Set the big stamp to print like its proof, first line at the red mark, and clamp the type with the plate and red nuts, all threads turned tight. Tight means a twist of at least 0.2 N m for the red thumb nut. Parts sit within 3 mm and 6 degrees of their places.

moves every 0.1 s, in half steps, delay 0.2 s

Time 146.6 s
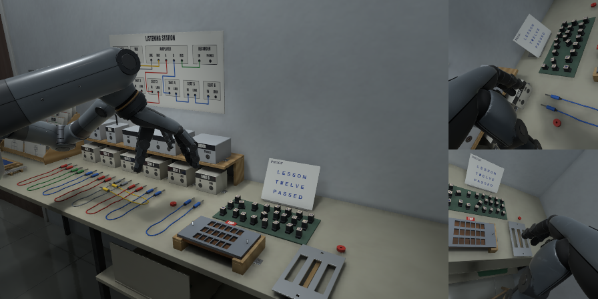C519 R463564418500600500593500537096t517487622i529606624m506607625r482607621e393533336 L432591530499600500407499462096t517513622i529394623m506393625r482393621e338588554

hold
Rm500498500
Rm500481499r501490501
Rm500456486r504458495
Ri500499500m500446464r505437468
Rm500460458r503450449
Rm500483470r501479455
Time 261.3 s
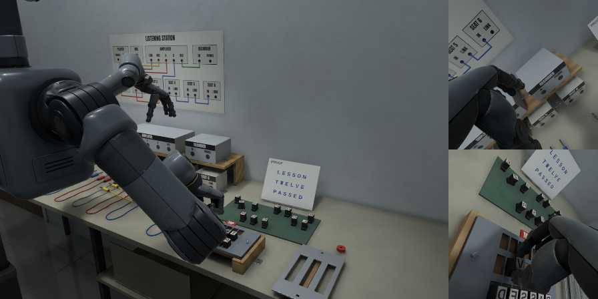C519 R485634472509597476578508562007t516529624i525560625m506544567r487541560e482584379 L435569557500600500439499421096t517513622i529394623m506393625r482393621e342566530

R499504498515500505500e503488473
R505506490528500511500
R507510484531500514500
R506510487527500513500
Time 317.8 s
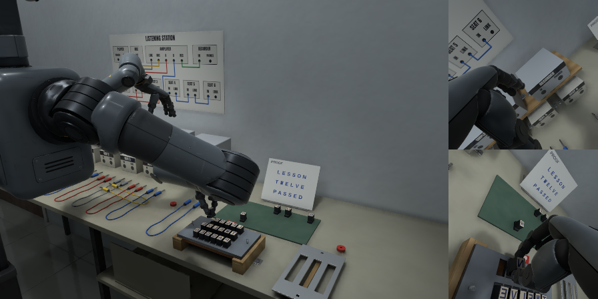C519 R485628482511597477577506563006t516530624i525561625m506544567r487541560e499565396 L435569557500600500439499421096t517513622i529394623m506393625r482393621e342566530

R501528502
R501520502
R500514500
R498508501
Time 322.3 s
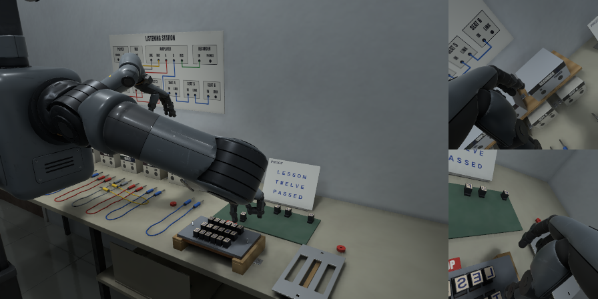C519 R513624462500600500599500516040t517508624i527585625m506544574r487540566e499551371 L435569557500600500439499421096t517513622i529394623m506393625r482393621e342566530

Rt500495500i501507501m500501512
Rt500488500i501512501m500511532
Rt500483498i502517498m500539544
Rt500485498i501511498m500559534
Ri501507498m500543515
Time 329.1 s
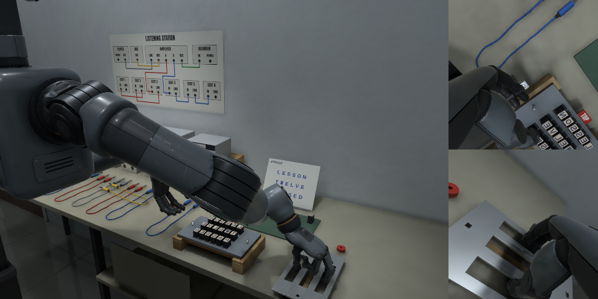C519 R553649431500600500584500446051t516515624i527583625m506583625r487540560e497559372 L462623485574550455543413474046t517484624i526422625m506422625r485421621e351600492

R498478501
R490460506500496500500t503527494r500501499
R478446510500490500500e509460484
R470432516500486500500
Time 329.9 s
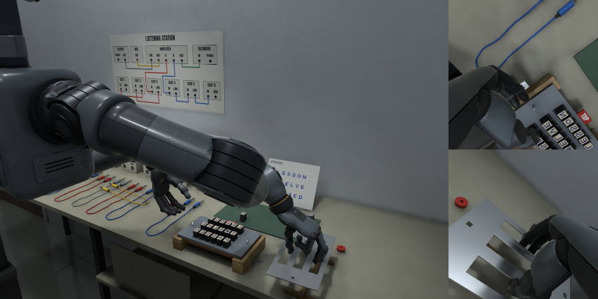C519 R546632436500600500590500457051t516515623i527583625m506583625r487542557e498547366 L462623485574550455543413474046t517484624i526422625m506422625r485421621e351600492

R436496535500452500500
R436500533501452502500
R436500533501450502500
R436500533500450500500
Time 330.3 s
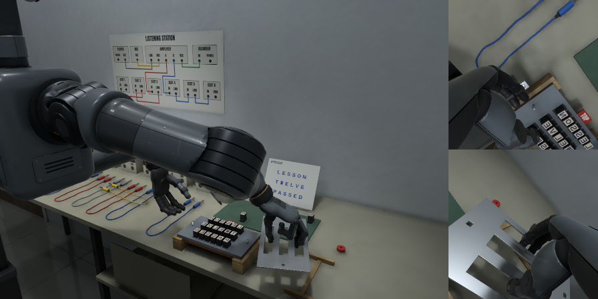C519 R532630443500600500600500490051t516515623i527583625m506583625r487542557e497544363 L462623485574550455543413474046t517484624i526422625m506422625r485421621e351600492

R434500534500450500500e499494496
R436500533500452500500e501490497
R436500535503452501500
R436500535503450501500
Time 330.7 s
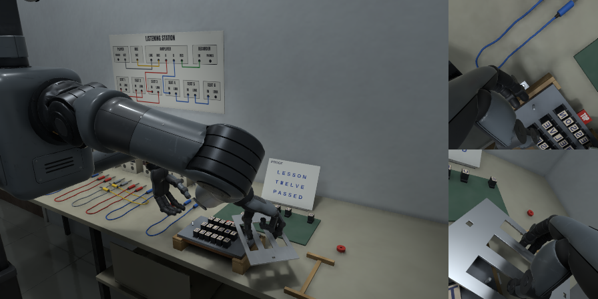C519 R518630450500600499596500528051t516515623i527583625m506583625r487542557e497543362 L462623485574550455543413474046t517484624i526422625m506422625r485421621e351600492

R436500533500450500500
R436500533500452500500
R436500533501452502500
R441500531501454502500
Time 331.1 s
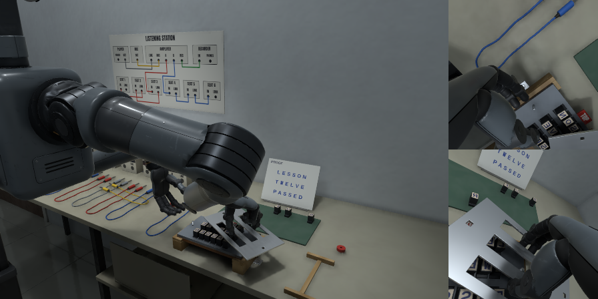C519 R505631458501600500579500561051t516515623i527583625m506583625r487542557e497544362 L462623485574550455543413474046t517484624i526422625m506422625r485421621e351600492

R448498526500460500500
R462498519500472500500
R476498511500482500500
R490500506
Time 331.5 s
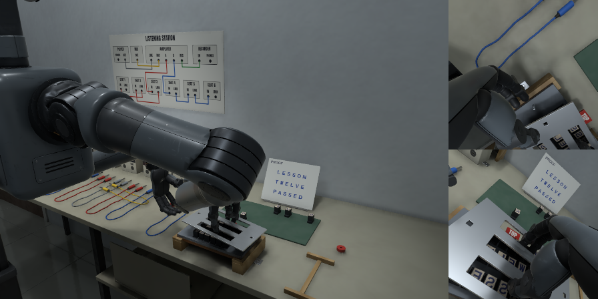C519 R493631464500600500556500583051t516515623i527583625m506583625r487542557e497546364 L462623485574550455543413474046t517484624i526422625m506422625r485421621e351600492

R496498501503498501500
R500498500
hold
hold
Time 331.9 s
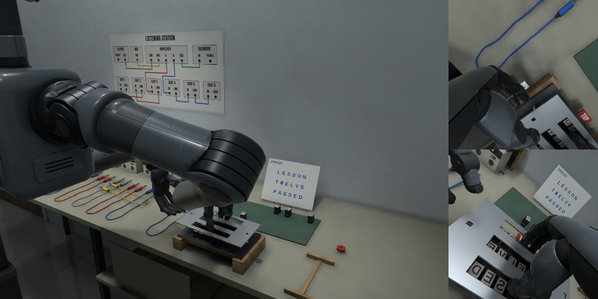C519 R491631465500600500551500586051t516515623i527583625m506583625r487542557e497546364 L462623485574550455543413474046t517484624i526422625m506422625r485421621e351600492

R503502501501500508500
R506506504504502516500
R505504502506502515500 L507500495
R502502499505500509500 L514500491
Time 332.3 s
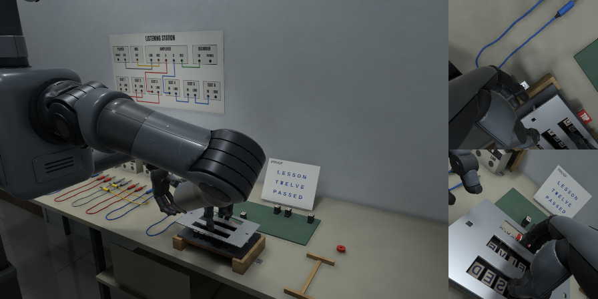C519 R491632466496600501551501586051t516515623i527583625m506583625r487542557e497545364 L462623485574550455543413474046t517484624i526422625m506422625r485421621e351600492

R502500499505500507500 L518500487
R504498499505500507500 L520500486
R503498497505500509500 L521500488
R503498497506500510500 L519498488
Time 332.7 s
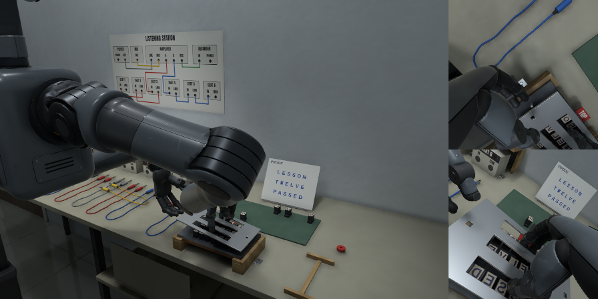C519 R491632466489599505552502586051t516515623i527583625m506583625r487542557e497544362 L465624483574550455543413474046t517484624i526422625m506422625r485421621e354600491

R503498497507500512500 L515494490
R503498497506500510500 L512490491500498500500
R504498499 L510490494
R502498499501500502500 L509492495
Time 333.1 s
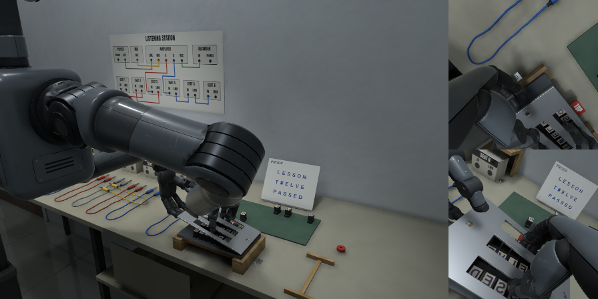C519 R492632465481598510551502586051t516515623i527583625m506583625r487542557e496542361 L469623480574550455543413474046t517484624i526422625m506422625r485421621e358600490

R500500500 L504494499
hold
hold
hold
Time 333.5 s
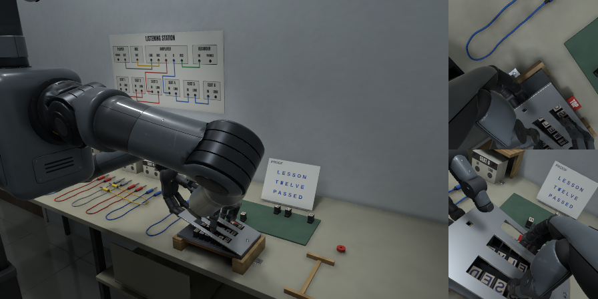C519 R492632465479597511551502586051t517515624i527583625m506583625r487542557e496542361 L470621480575550456543413474046t517484624i526422625m506422625r485421621e359599490

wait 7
Rt503525495i499488499m500487497r500501500
Rt501512499i500494500m500494499
Rt500499500i500501500m500500501r500499500
Rm500501500r500499500
Rt500499500i500502500m500502500
Rt500499500i500502500m500503500
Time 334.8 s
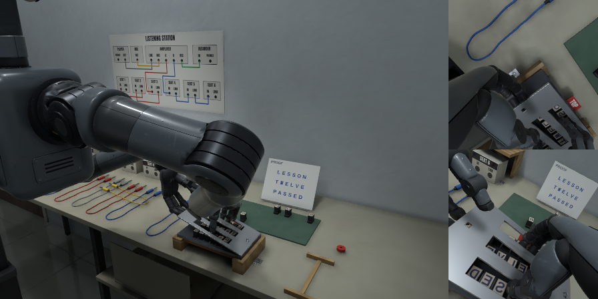C519 R492632465479597511551502586055t516512624i527584625m506583625r487542557e496542361 L470621479575550456543413474046t517484624i526422625m506422625r485421621e359599490

Rt500498500i500504500m500504500
Rt501494500m500506500r500499504
Rt501495500i500501500m500506500r500499505
R500496500t500498500i500499500r500499505
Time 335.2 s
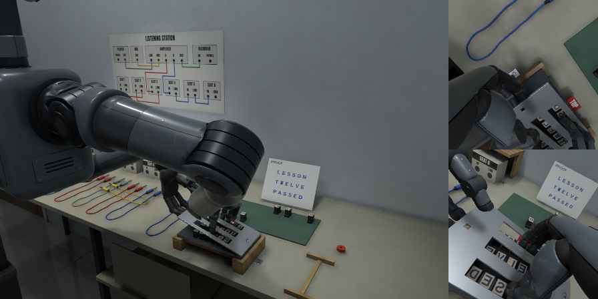C519 R492632465479597511551502586061t516509624i527587625m506587625r487541558e496542361 L470621480575550456543413474046t517484624i526422625m506422625r485421621e359599490

R502490499r500499506
R504480499m500502500
R507470495m500498500r500500503
R507464495m500496500 L499500498
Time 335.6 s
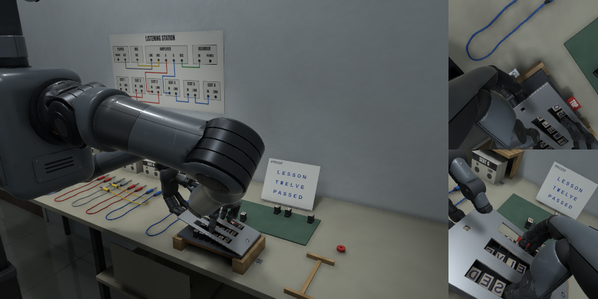C519 R492630465479597511551502586065t517507624i527586625m506591625r487540565e497540360 L470621480575550456543413474046t517484624i526421625m506422625r485421621e359599490

R507464495m500496500
R506474498
R504488499
Rm500499500
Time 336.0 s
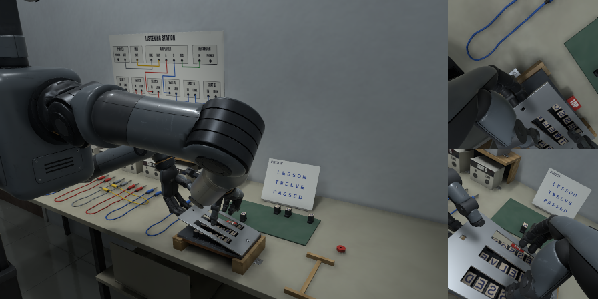C519 R494623464479597511551502586063t516507624i527586625m506587625r487540566e497533360 L470621479575550456543413474046t517484624i526421625m506422625r485421621e359599490

hold
hold
Re503490507 Li500501500
R498500501e508478516
Re508478516 Lm500500499
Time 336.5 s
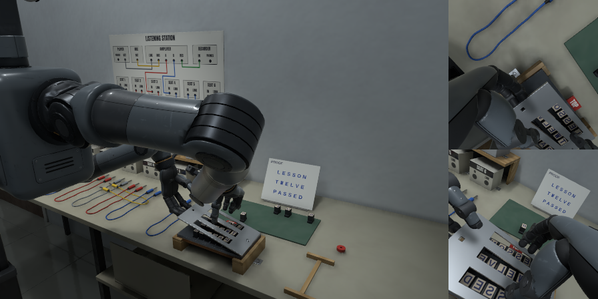C519 R494623464479597511551502586063t516507624i527586625m506586625r487540566e497531360 L470621479575550456543413474046t517484624i526421625m506422625r485421621e359599490

Re507480512
Re507478512 Lm500500501
Re506480517 Lm500500501
Re506482515
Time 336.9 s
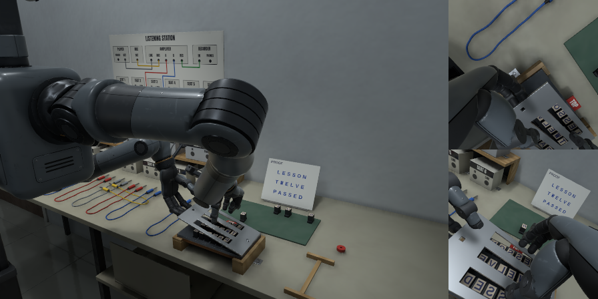C519 R494623464479597511552502586063t516507624i527586625m506586625r487540566e499527363 L470622479575550456543413474046t517484624i526422625m506421624r485421621e359599490

Re506482515
Re506482515 L500500500
Re505482513
Re504484511
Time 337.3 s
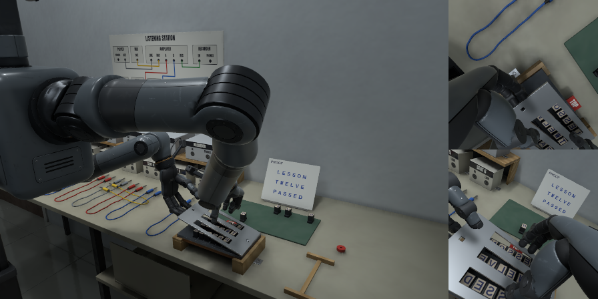C519 R494622464479597511552501586063t516507624i527586625m506586625r487540566e500523367 L470622479575550456543413474046t517484624i526422625m506421625r485421621e359599490

Re505484518
Re505482519
Re505482518
Re504484516
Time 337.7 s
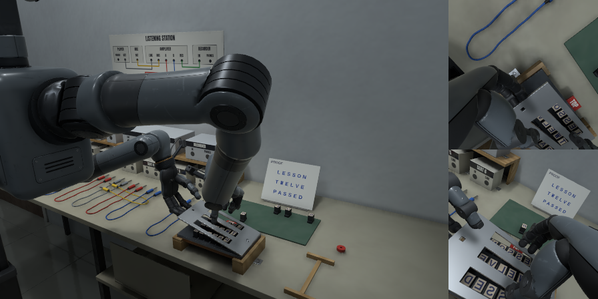C519 R494622465479597511552501586063t516507624i527586625m506586625r487540566e501519370 L470621479575550456543413474046t517484624i526422625m506421625r485421621e359599490

R496502506500496500500t500505500i500495500m500494500e507486523 L498504501
R489502515499488498500t500510500i499490500m500489500 L495512504
R477504535499476496500t500511500i499489500m500489500 L493524509
R464508557498460494500t500503500i500499500m500499500 L492536512
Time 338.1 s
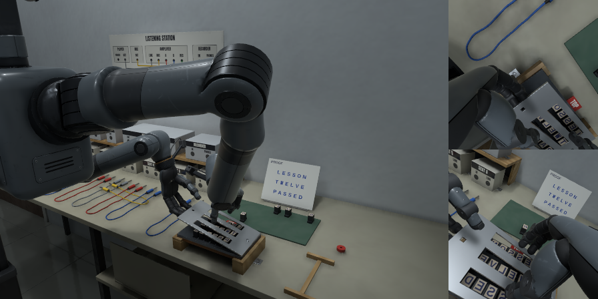C519 R493623466479597510548501588053t516512624i527581625m506581625r487540566e502517375 L470623480574550456543413474046t517484624i526422625m506421625r485421621e359599490

R453510572498450494500t501511498i500495499m500495498r500500498 L492538512e484500504
R447512578497446493500t500502500i500497500m500498500r500500501 L493532509
R445510581499446492500t500504500i500496500m500496500r500500501 L494522507
R445510581502446493500t501512498i499492499m500492499r500500498 L491512505
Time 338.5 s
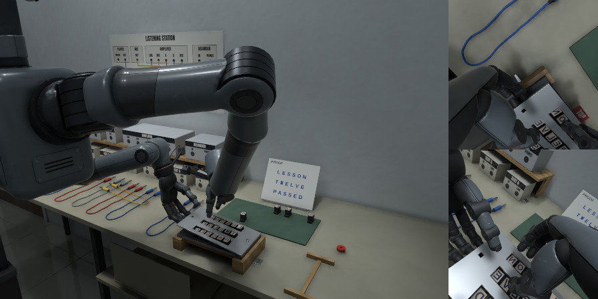C519 R484625480482598501516502599036t517522623i526574624m506574624r487540565e507518392 L468630482575550456543413474046t517484624i526422625m506421625r485421621e356600490

R447510578502444493500t500499500i500500499m500501500r500500501 L491506504
R446510576502444493500i500502500r500500501 L491504504m500501499
R445512579503446492500m500504501 L490498506
R447518578504446494500 L486488509e492504495
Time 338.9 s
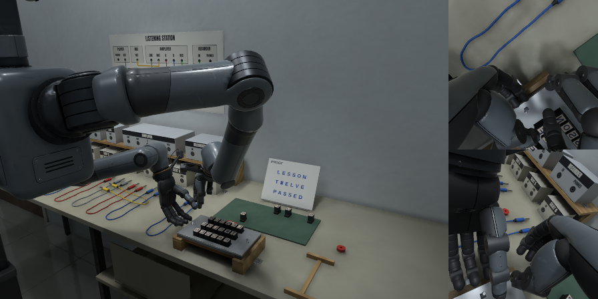C519 R472627497488599495474501597033t517523623i526572624m506573624r487540567e506521415 L467632483575550456543413474046t517484624i526422625m506421625r485421621e353600490

R446524576504446494500e471552582 L483474511i500499500e493508481
R447530574506446493500e464560578 L478458510e494506483
R449534573507448495500 L482456509
R450536575507448495500 L488468507
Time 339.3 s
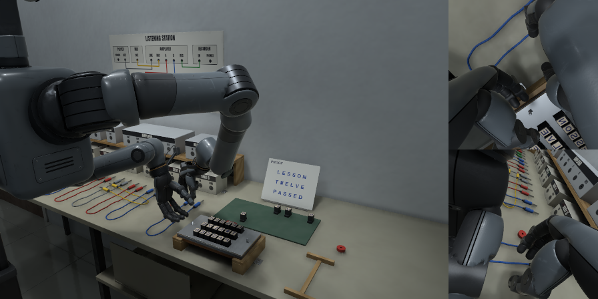C519 R461633514495600495438501578037t517520623i526573624m506574625r487540567e499531434 L463627485575550456543413474046t517484624i526422625m506422624r485421621e352601488

R451538574507450495500 L493482505
R454538571507452497500 L496492501
R460530558506460498500
R473518540504472499500
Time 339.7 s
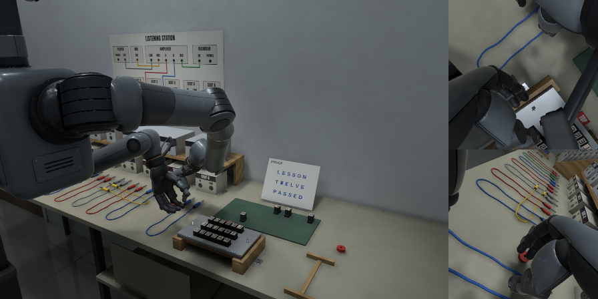C519 R451641530499600498413500549037t517520623i526573624m506574625r487540567e485545450 L461622486575550456543413474046t517484624i526421625m506422624r485421621e351601488

R487508522504484499500
R497504508
hold
hold
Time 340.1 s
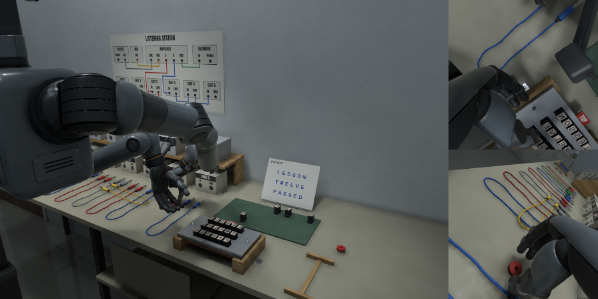C519 R447644536500600500407500535037t517520623i526573624m506574625r487540567e475552456 L461622486575550456543413474046t517484624i526421625m506422624r485421621e351601488

hold
R497506503
R496514506
R495522504
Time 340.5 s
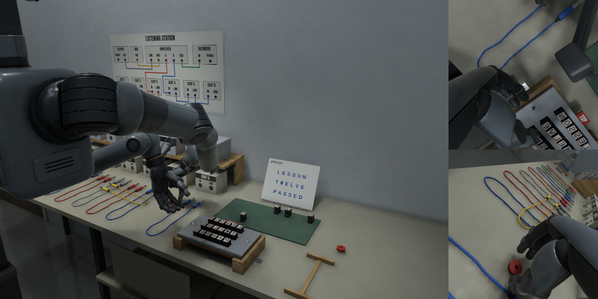C519 R447644536500600500407500536037t517520623i526573624m506574625r487540567e475553456 L461622486575550456543413474046t517484624i526421625m506422624r485421621e351601488

R497524503
R498522501
R501516502t500503500i500498500m500497500
R500510500t500505500i500496500m500495500
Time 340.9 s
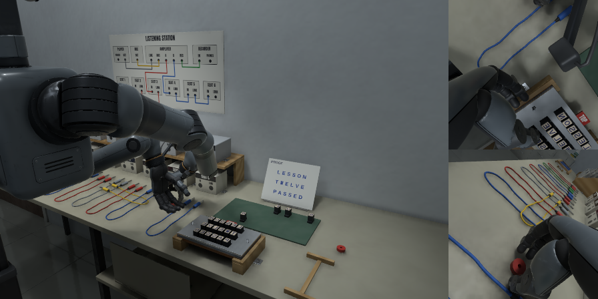C519 R446649537500600500407500536037t517520623i526573624m506574625r487540567e470558457 L461622486575550456543413474046t517484624i526421625m506422624r485421621e351601488

Rt500505500i500496500m500495500
Rt500504500i500496500m500495500
Rt500504500i500496500m500495500
Rt500504500i500496500m500495500
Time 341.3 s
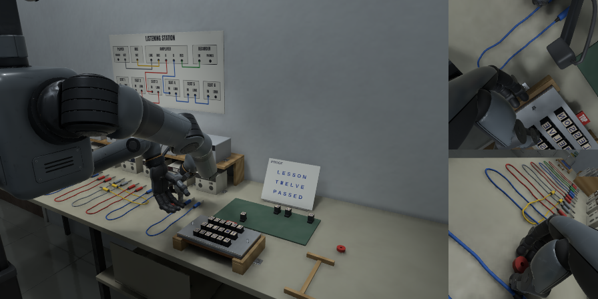C519 R446650537500600500407500536028t517524624i526569624m506568625r487540567e469559457 L461622486575550456543413474046t517484624i526421625m506422624r485421621e351601488

Rt500504500i500496500m500495500
Rt500505500i500496500m500495500
Rt500501500i500496500m500499500
Rt500502500i500499500m500499500
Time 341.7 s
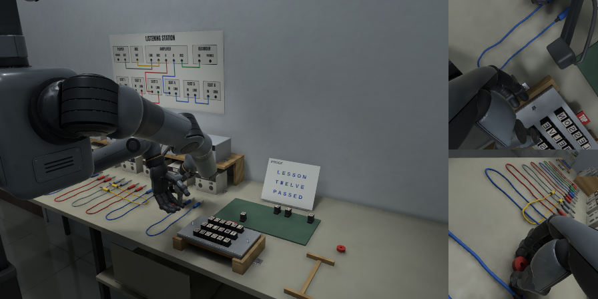C519 R446650537500600500407500536020t517527624i525564625m506562625r487540567e469559457 L461622486575550456543413474046t517484624i526421625m506422624r485421621e351601488

Rt501506499m500497499r500500499
Rt501510498i500497499m500495498r500500497
R500498500t501513497i500495499m500494498 L499498503
R500484500t501511497r500500497 L492496507501500502500
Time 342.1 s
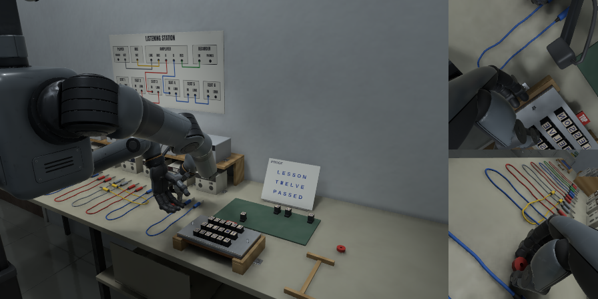C519 R446650537500600500407500536019t517528624i525564625m506562625r487540566e469559457 L461622486575550456543413474046t517484624i526421625m506422624r485421621e351601488

R500464500t501511497i499494498m500494497r500500497 L482492515501500504500
R503446497500502500500m500493497r500500497 L468486529505500507500
R509438490500504500500t500511497r500500497 L454480543506500510500
R526452473500514500500 L445478551507500512500
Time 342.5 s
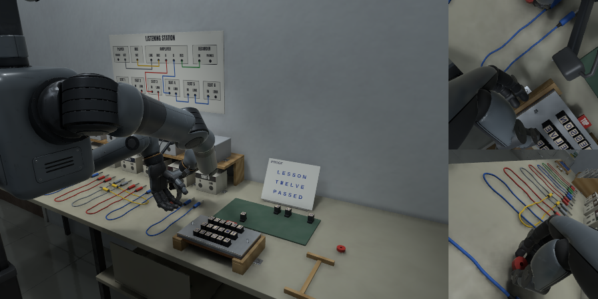C519 R446643537500600500407500536017t517528624i525563625m506561624r487540562e475552456 L457620490573553457545415473046t517484624i526421625m506422624r485421621e349601489

R542472452500524500500m500494498r500501497 L442476556508500514500
R557482431498532501500 L442474556508502516500e478486532
R567484418499538503500 L442474556508502514500e476484533
R570484415501540502500r500501499 L444476554508500514500e476486526
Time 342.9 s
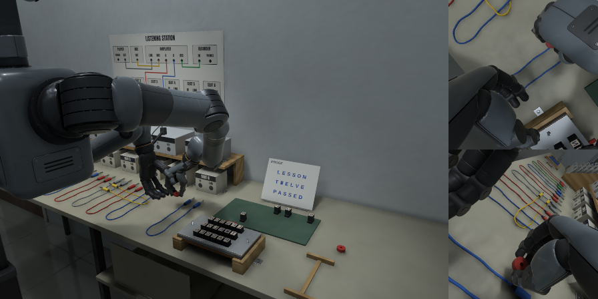C519 R454636527501600500414501551017t516528624i525563624m506561625r487541558e490540446 L445616502567562460553422468046t517484624i526421625m506422624r485421621e345598495

R570482413500540500500 L450478547507500512500e481488522
R568482416498540501500 L464484535505500509500
R568484416498540501500 L476490522504500505500
R570486415500540500500 L489496511
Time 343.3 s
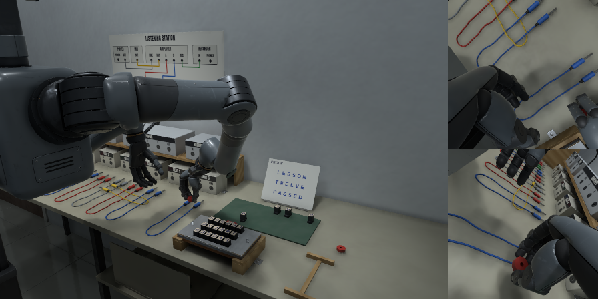C519 R470632509500600500434500575017t516528624i525563624m506561625r487542557e503531425 L434611512562569463560428465046t517484624i526421625m506422624r485421621e340596499

R572490414500540500500
R572496414498540501500
R571500417498540501500
R571500417500540500500
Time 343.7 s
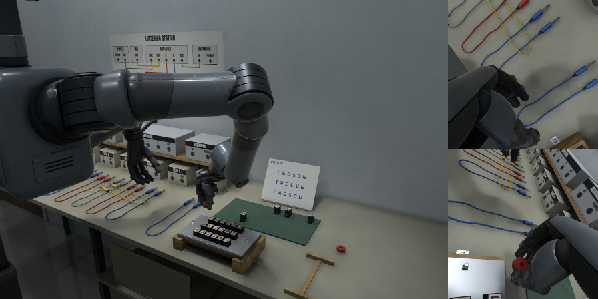C519 R485630490500600500459500591017t516528624i525563624m506561625r487542557e508524404 L433611514561570463560429464046t517484624i526421625m506422624r485421621e340596500

R572502414500540500500
R572502414500540500500
R571504417498542501500
R568504420498540501500
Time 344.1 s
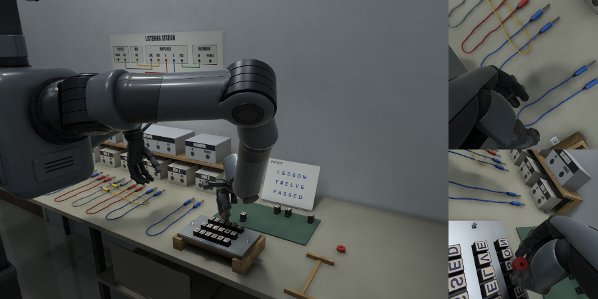C519 R500630471500600500489500599017t516528624i525563624m506561625r487542557e506523383 L433611514561570463560429464046t517484624i526421625m506422624r485421621e340596500

R564502426500536500500
R549502443500528500500
R531502463500518500500
R513500484
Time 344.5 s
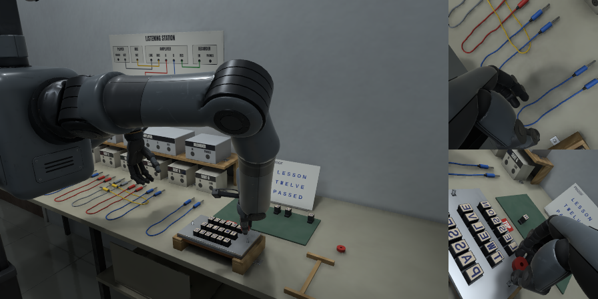C519 R514630456500600500515500599017t516528624i525563624m506561625r487542557e501522368 L433611514561570463560429464046t517484624i526421625m506422624r485421621e340596500

R505500496499502498500
hold
hold
hold
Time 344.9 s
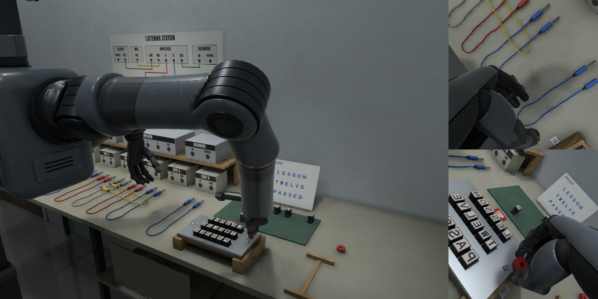C519 R516630454500600500519500598017t516528624i525563624m506561625r487542557e500522367 L433611514561570463560429464046t517484624i526421625m506422624r485421621e340596500

hold
R494506500
R488510502
R485514501
R487514501
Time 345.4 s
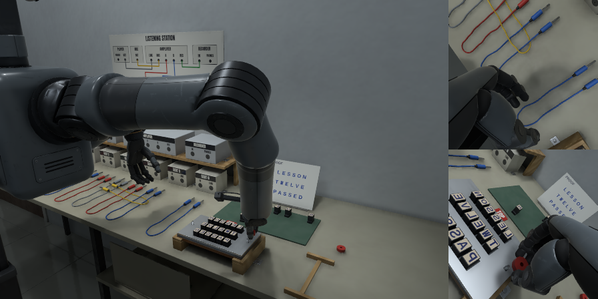C519 R514631454500600500519500598017t516528624i525563624m506561625r487542557e500523367 L433611514561570464560429464046t517484624i526421625m506422624r485421621e340596500

R491514499
R496514501
R500514500
R500512500500502500500
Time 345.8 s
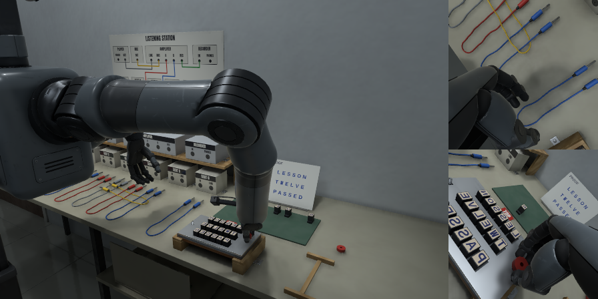C519 R512635454500600500519500598017t516528624i525563624m506561625r487542557e500526367 L433611514561570464560429464046t517484624i526421625m506422624r485421621e340596500

R500506500500518500500
R499502498500534500500t502512497m500495498r500501499
R500502500500544500500
R500504500500550500500
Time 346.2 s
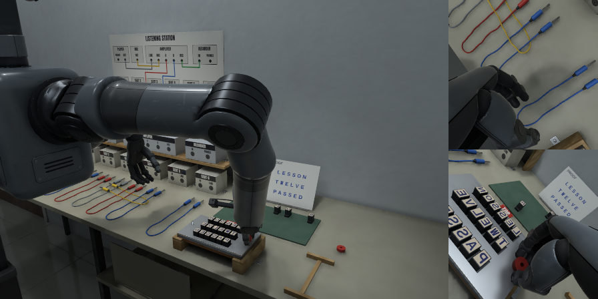C519 R513636454500600500531500595017t516528624i525563624m506561625r486542557e500527367 L433611514561570464560429464046t517484624i526421625m506422624r485421621e340596500

R500504500500550500500
R499502498500546500500
R497502499498528501500
R500504500498510501500
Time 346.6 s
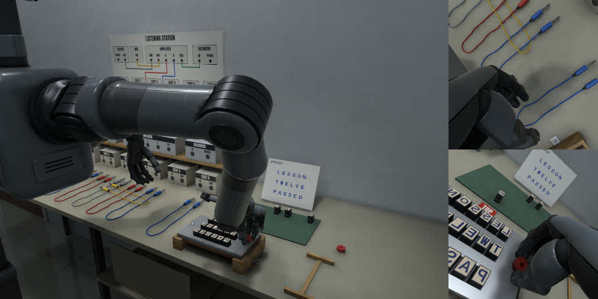C519 R513636454500600500562499579017t516528624i525563624m506561625r486543556e501528368 L433611514561570464560429464046t517484624i526421625m506422624r485421621e340596500

R500504500500502500500
R497502499
hold
Rt502509498i500496499m500496498
